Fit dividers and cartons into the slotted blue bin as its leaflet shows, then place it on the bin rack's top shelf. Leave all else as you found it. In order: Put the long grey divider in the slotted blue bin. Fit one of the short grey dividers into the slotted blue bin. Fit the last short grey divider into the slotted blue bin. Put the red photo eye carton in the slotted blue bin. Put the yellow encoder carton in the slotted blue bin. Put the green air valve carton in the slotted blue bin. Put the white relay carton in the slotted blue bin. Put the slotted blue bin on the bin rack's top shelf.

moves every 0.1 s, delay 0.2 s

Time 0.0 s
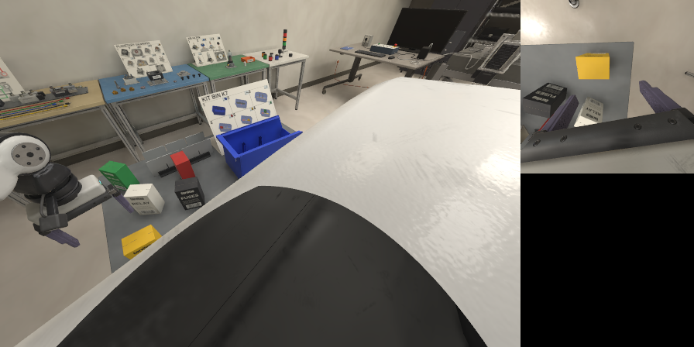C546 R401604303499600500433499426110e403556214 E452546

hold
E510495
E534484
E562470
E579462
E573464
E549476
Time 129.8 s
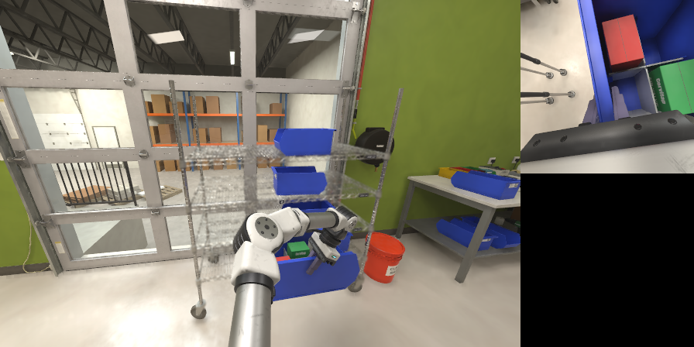C517 R541632377450586491483500599018e498563331 E490517

B507505490
hold
hold
hold
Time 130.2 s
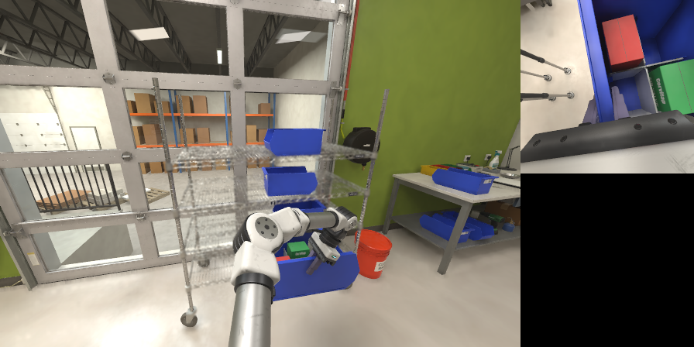C517 R541632377450586491483500599018e498563331 E490517

R497489500504502500500
R492482502504505500500
R486472504505509500500
R482465505505511501500
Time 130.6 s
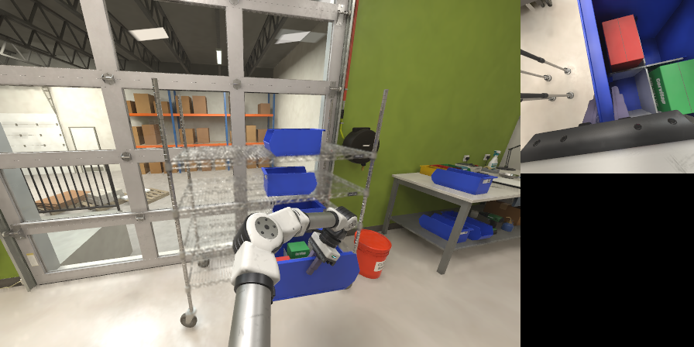C517 R540631377450586492484500599018e497563331 E490517

R477457506505514501500
R473452507505515501500
R471448508505517500500e467475484
R470447507505517500500e463483485
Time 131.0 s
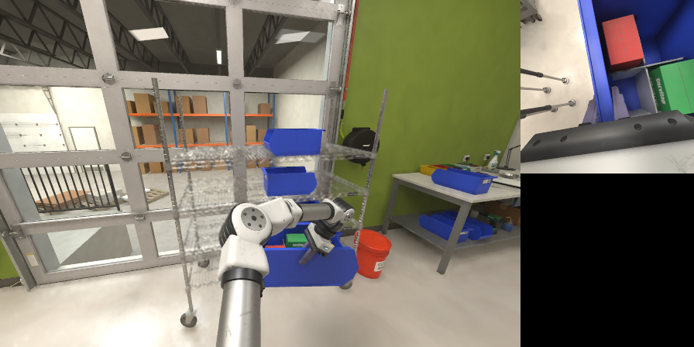C517 R533620379449586501500500600018e490554328 E490517

R471447507505518500500e462489486
R470447507505518500500e465489485
R471447507504517499500e466493485
R471447507504517499500e468490482
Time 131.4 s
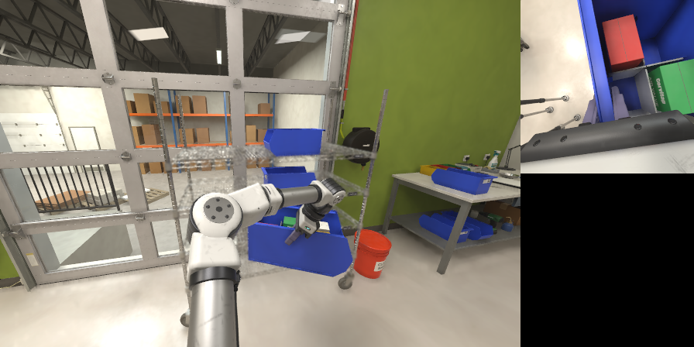C517 R521601382450585516527498596018e476547322 E490517

R471448507505517499500e469492482
R471447507505518499500e471495483
R471447506504517498500e474494482
R471447507504517498500e477490479
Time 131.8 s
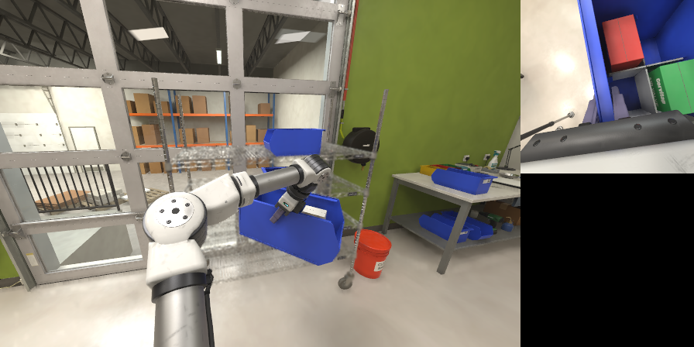C517 R509581385455584530551497586018e463544315 E490517

R472447506505517498500e478495483
R472447506505518498500e480501488
R472448505504518498500e484500490
R471448506504517498500e488495488
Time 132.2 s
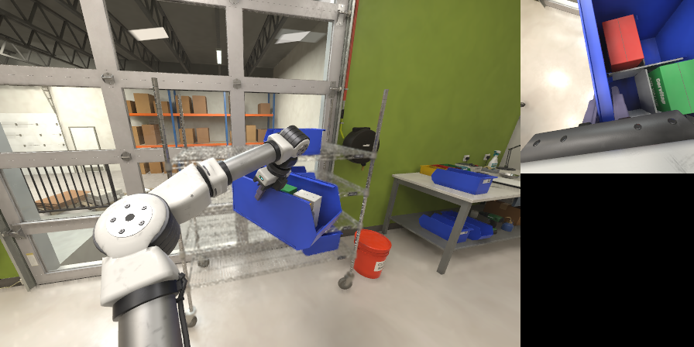C517 R497561388464584541572497569018e453542308 E490517

R472448505504517498500e493491489
R473448505504518498500e496490490
R474450504504517497500e501490493
R475452504504516497500e505491498
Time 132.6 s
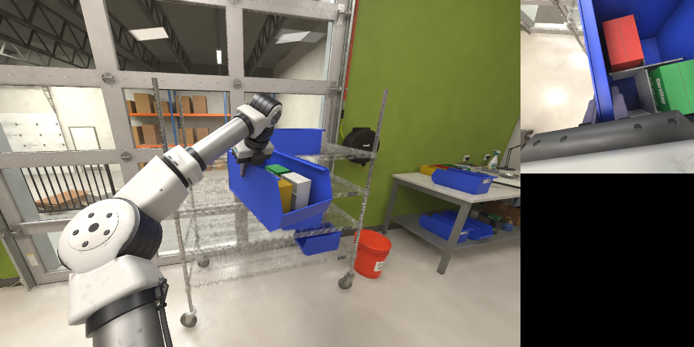C517 R485542390475583550588497548018e448541304 E490517

R479459503503513497500e508493503
R484466502503511498500e511495508
R490475501502507497500e510497508
R494483500502505496500e508497507
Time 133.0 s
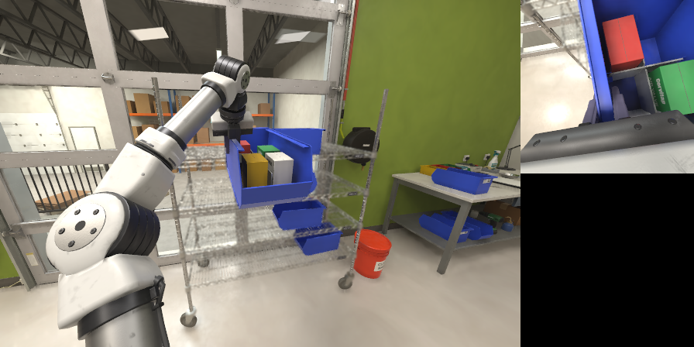C517 R475524392488582556597497525018e450537302 E490517

R498490499e505497505
Re502498502
hold
hold
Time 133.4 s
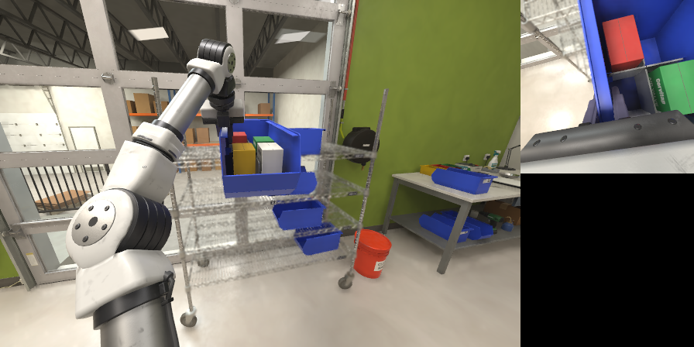C517 R471517393492581558599498517018e453537304 E490517

hold
B502500500
B506500500
B513501500
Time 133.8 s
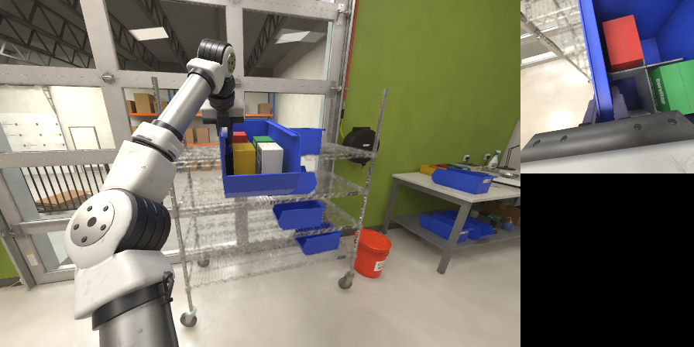C517 R471517393492581558599498517018e452537303 E490517

B521501501
B529501501
B535501502
R501496499500500495500 B541501502
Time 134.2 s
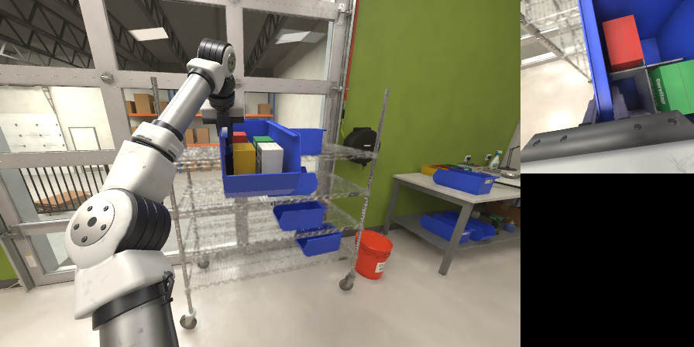C517 R471517393492581558599498517018e452537304 E490517

R501496499499500495500 B547501502
R501496499499500494500 B554502502
B559502503
B563502503
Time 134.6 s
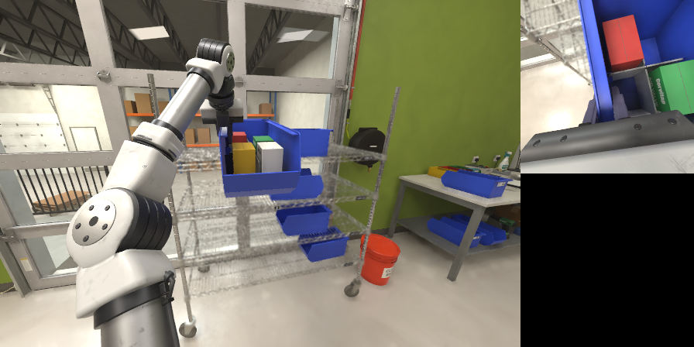C517 R471517393493582557599497517018e453537304 E490517

R500496498 B567502503
R501495497500500496500 B571503503
R501495498 B574503504
B576503504
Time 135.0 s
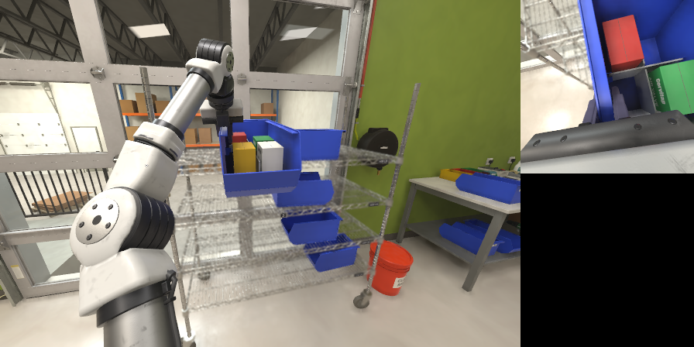C517 R471517393494582557598496517018e453537304 E490517

B577502504
B578502503
R502495497500501495500 B578502504
B578503504
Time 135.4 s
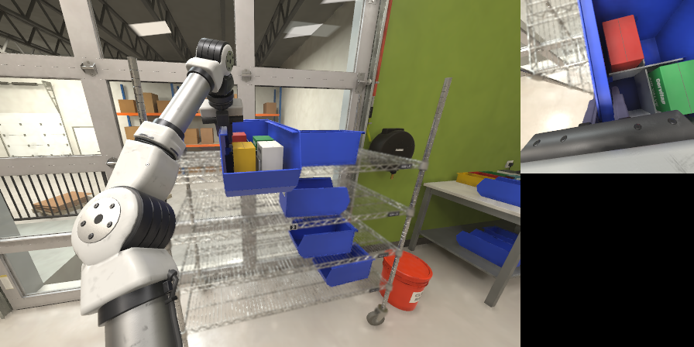C517 R471517393494583556598496517018e454536304 E490517

B577503504
B575503503
B572502503
B569502503
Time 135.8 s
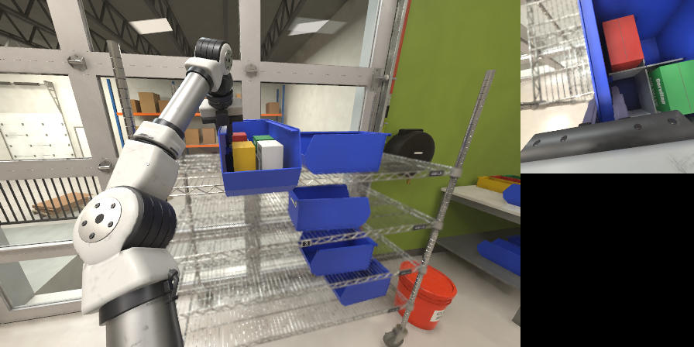C517 R471517393495583556599495516018e454536304 E490517

R501495497 B565502503
B560502503
B555502503
B549502502
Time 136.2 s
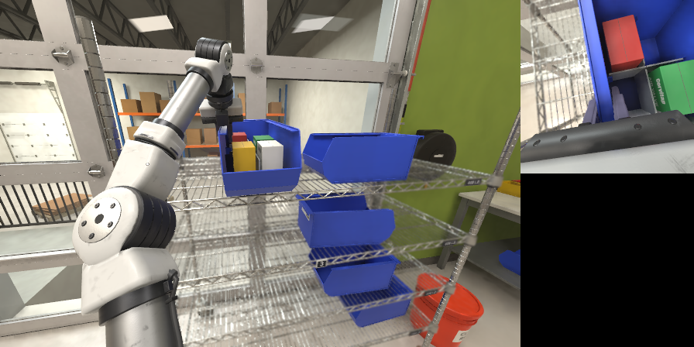C517 R471517393495583556599495516018e454536304 E490517

B544502502
B537501502
B531501502
B523500501
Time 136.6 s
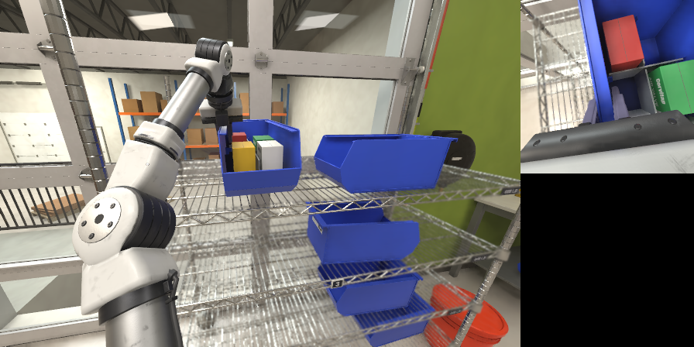C517 R471517393495583556598495516018e454536304 E490517

B516500500
B509500500
hold
hold
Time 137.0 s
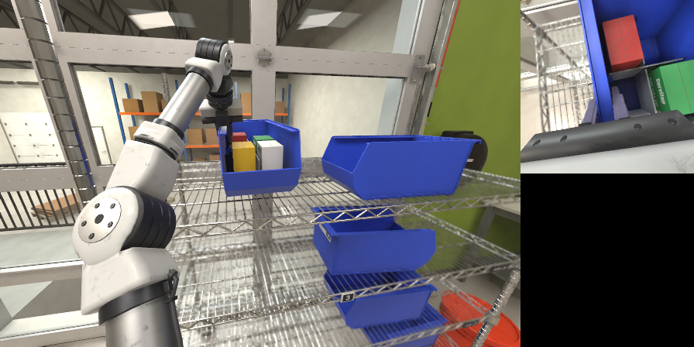C517 R471517393495583556598495516018e454536304 E490517

hold
hold
hold
hold
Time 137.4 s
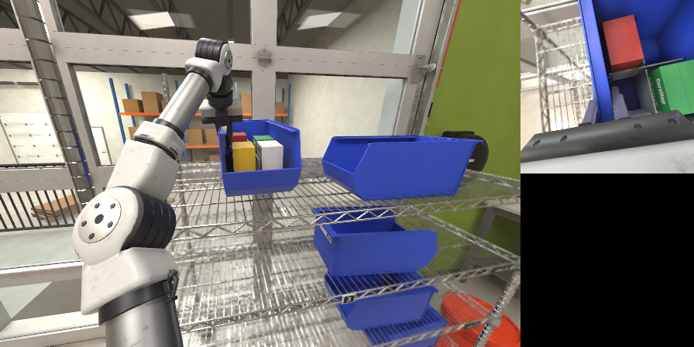C517 R471517393495583556599495516018e454536304 E490517

hold
hold
R500501503499500496500
R501508509497500496500
R501514514496500496500
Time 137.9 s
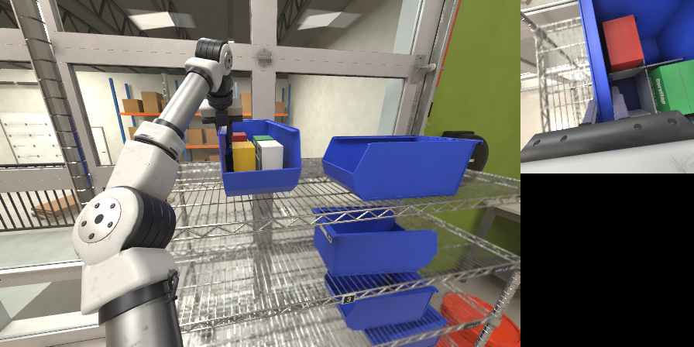C517 R471517393495583556599495516018e454536304 E490517

R502515514497500496500
R501512509498500495500
R501509503
R501507499
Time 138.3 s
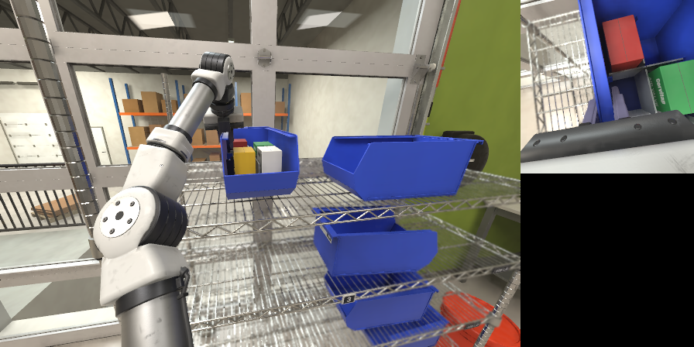C517 R471524399495586551599496517018e457538308 E490517

R501506497
R501502497
hold
hold
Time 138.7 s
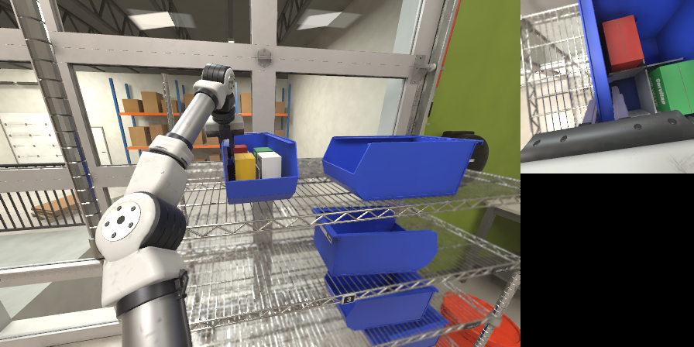C517 R471528400496586550598495517018e455541309 E490517

R501505501500500500527
hold
hold
hold
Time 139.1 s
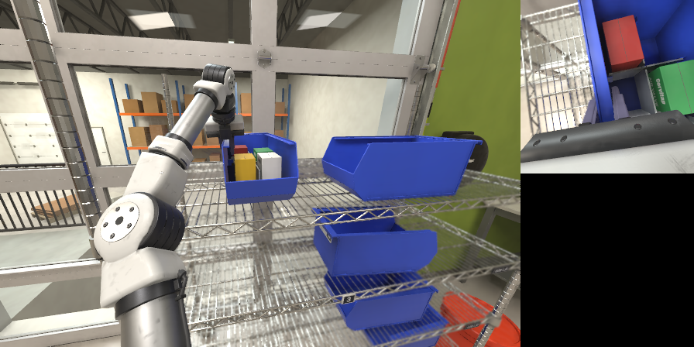C517 R471528400495586550599496517018e455541309 E490517

hold
R498503501
R498502501
R498494498503501500500
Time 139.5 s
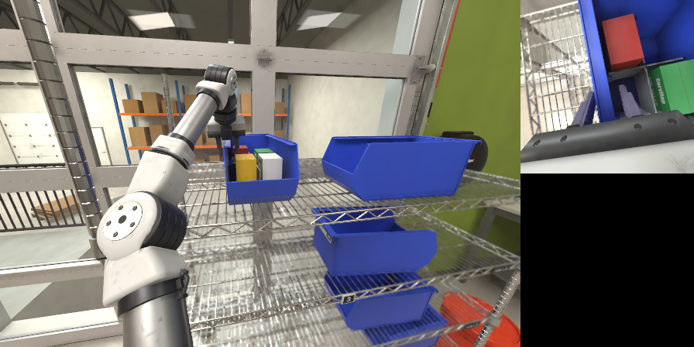C517 R472529400495587549598496517045e456541309 E490517

R498483493505501502500
R500468486508500503500
R502459478509500504500e498489489
R505459468510500504500e491494488
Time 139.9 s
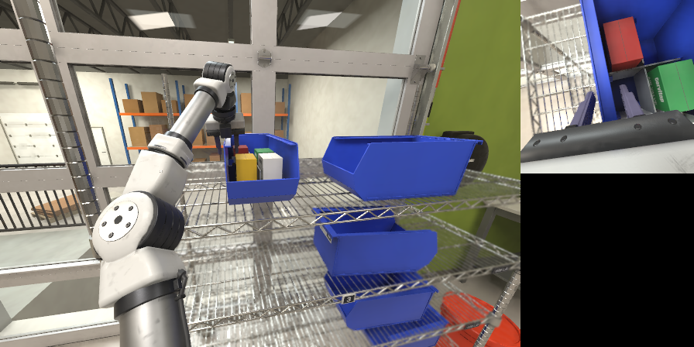C517 R472526399495586551599496516045e455540308 E490517

R506466460510500504500e481498484
R506477452510499503500e472502479
R508486447509500502500e469505478
R509492445508500502500e471507478
